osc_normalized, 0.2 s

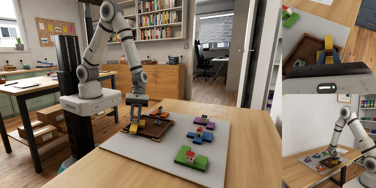R 520 -88 60, 31 -61 -73, -83 -55 10, 21. Base. Camera 964 -606 368, -59 76 -27, 79 61 -4

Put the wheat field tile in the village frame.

[0.001, 0.000, 0.049, 0.000, 0.000, 0.000, 1.00, 0.000, 0.000, 0.000]
